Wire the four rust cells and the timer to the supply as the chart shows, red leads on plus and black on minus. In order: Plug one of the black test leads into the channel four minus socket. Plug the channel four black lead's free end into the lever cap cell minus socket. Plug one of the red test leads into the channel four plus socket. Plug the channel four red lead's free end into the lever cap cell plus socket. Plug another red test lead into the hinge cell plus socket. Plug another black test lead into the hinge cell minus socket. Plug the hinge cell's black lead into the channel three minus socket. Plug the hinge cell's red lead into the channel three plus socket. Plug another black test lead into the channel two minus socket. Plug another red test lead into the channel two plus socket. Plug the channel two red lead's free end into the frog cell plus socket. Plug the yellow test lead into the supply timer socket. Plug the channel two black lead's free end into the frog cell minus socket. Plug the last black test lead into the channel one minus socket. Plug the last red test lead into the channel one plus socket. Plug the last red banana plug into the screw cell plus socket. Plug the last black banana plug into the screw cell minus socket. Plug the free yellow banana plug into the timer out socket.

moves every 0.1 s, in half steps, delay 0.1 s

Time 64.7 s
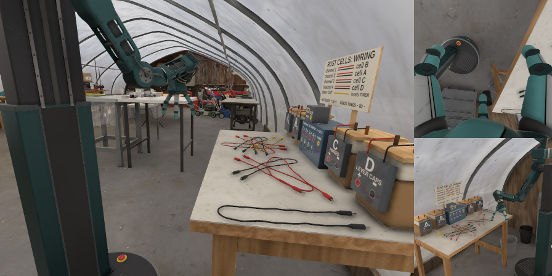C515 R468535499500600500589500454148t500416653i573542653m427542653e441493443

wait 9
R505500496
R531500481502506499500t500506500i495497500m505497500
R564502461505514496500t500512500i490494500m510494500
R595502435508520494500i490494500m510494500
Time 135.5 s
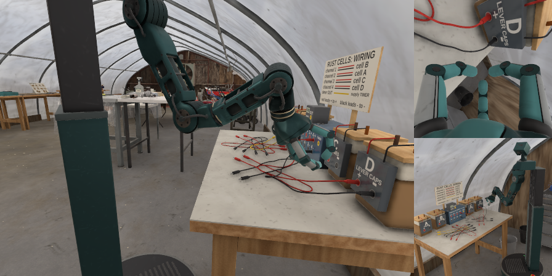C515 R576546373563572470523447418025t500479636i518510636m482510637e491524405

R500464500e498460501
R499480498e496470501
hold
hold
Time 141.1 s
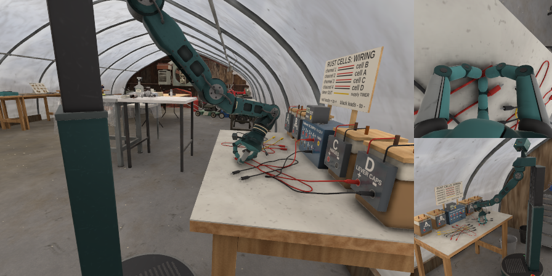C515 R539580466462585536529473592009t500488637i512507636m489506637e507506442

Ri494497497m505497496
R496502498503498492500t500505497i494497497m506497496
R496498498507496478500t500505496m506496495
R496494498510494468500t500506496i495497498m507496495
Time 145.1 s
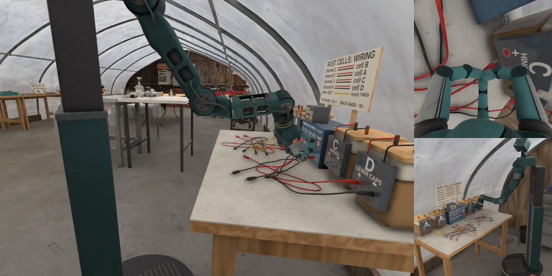C515 R597564432564576486532457416001t500490637i505503634m491505637e499513425

R519502497
R509498498t500509494i494497496m510494492
Rt500507495i496498497m509495493
hold
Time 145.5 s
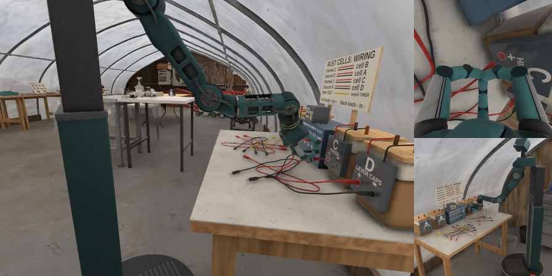C515 R601565432564575484529457415001t500490638i505503634m491505638e504510425

hold
R509500498
R517500496
R520500496
R514500498
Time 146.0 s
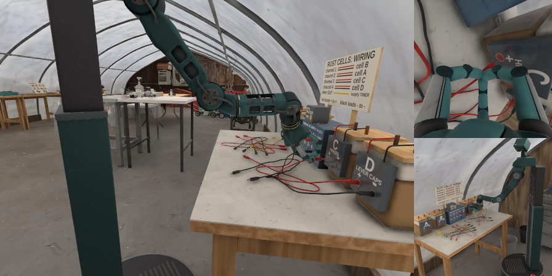C515 R603565431564575484529457415001t500490637i505503634m491505638e506509425

R513496500
R511496501
R513494500
R517492499t500508494i495497496m510494492
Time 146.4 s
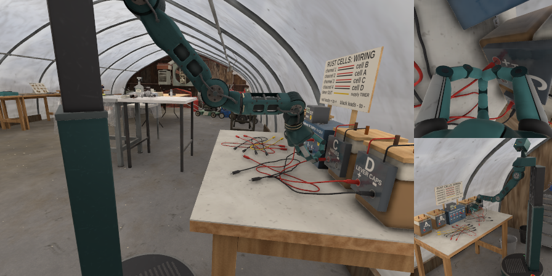C515 R606565431564575484530457415001t500490637i505503634m491505638e509506425

R520496499t500509493i494496495m511494491
R520498499t500510493i493496494m512493490
R524494498i493496495
R529494497
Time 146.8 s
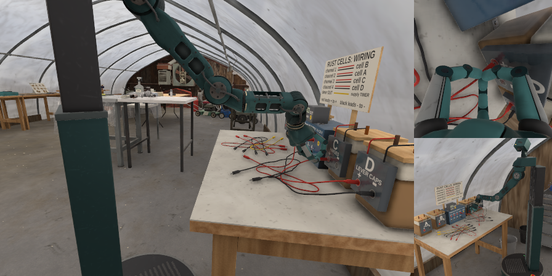C515 R607565431563576484530457415001t500490637i505503633m490506637e511504425

R533496496
R536496496m512493491
R536494496
R530496495
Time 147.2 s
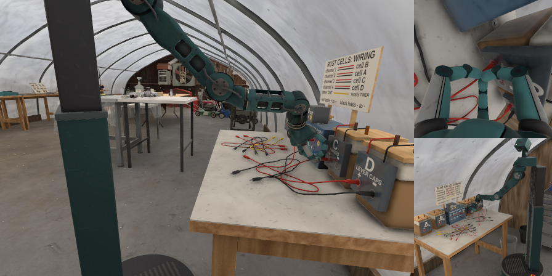C515 R609564431563576484530457415002t500490637i505503633m490506637e514502425

R519498497
R512498498
R502498499
R494500500
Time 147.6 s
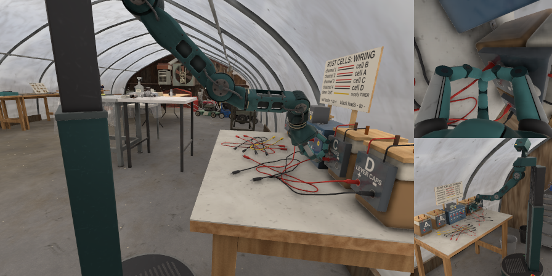C515 R609564431564576484530457415002t500490637i505503633m490506637e513502425

R494500500
hold
Rt500508495i496498498m509495493
Rt500509494i495497497m510494492
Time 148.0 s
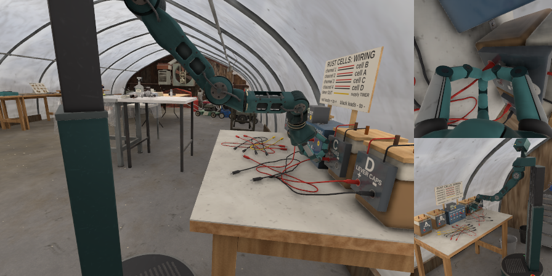C515 R609564431564575484529457415001t500490638i505503634m490506638e511504425

Ri495497496
Rt500504495i499499498m506497494
Rt500495498i507504501m498501497
Rt500489500i512507502m492504498
Rt500489500i512507503m491505500
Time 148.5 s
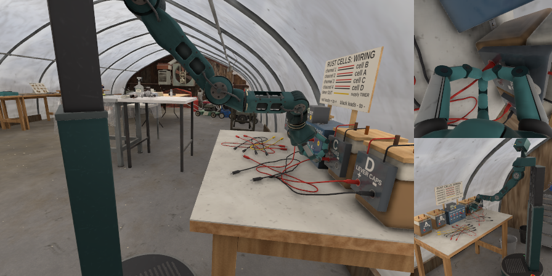C515 R609564431564575484529457415005t500488636i508504634m490506636e511504425

hold
hold
hold
R500496503
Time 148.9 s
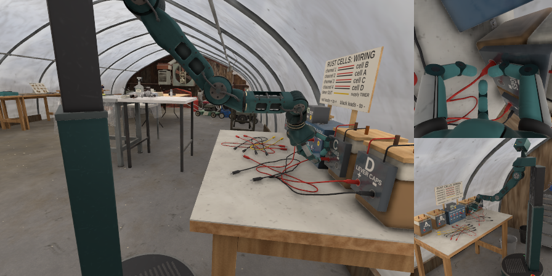C515 R608564431564575484529457415024t500479637i517510636m482510637e511504425

R491480505t500501500i502501501
R478464508498496501500i502501501
R471458509490478501500
R470460507480458501500
